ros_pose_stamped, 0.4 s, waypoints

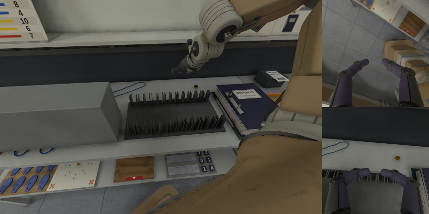R 440 -438 179, 59 -32 -74, -48 -88 1, 22, tips 0 -20 130, 0 19 131. L 319 410 223, 0 0 -100, 0 -100 0, 30, tips 0 24 146, 0 -23 147. Base. Head -37 46. Camera 94 -48 479, 56 -41 -72, -60 -80 0
right_pose: {position: {x: 0.4396, y: -0.4376, z: 0.1789}, orientation: {x: 0.905, y: -0.229, z: 0.347, w: 0.091}}
right_gripper: {position: 0.0220}
right_thumb: {thumb_x: 0.0000, thumb_y: -0.0195, thumb_z: 0.1301}
right_index: {index_x: 0.0000, index_y: 0.0190, index_z: 0.1309}
left_pose: {position: {x: 0.3190, y: 0.4100, z: 0.2226}, orientation: {x: -1.000, y: 0.000, z: 0.001, w: 0.002}}
left_gripper: {position: 0.0298}
left_thumb: {thumb_x: 0.0000, thumb_y: 0.0235, thumb_z: 0.1459}
left_index: {index_x: 0.0000, index_y: -0.0229, index_z: 0.1467}
base: {forward: 0.0000, left: 0.0000, turn_left: 0.000}
head: {pan: -0.638, tilt: 0.801}

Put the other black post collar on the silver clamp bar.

right_pose: {position: {x: 0.5031, y: -0.3710, z: 0.2032}, orientation: {x: 0.908, y: -0.217, z: 0.349, w: 0.082}}
right_gripper: {position: 0.0219}
right_thumb: {thumb_x: 0.0000, thumb_y: -0.0198, thumb_z: 0.1302}
right_index: {index_x: 0.0000, index_y: 0.0193, index_z: 0.1308}
left_pose: {position: {x: 0.3186, y: 0.4099, z: 0.2228}, orientation: {x: -1.000, y: 0.000, z: 0.001, w: 0.001}}
left_gripper: {position: 0.0303}
left_index: {index_x: 0.0000, index_y: -0.0232, index_z: 0.1468}
head: {pan: -0.636, tilt: 0.800}
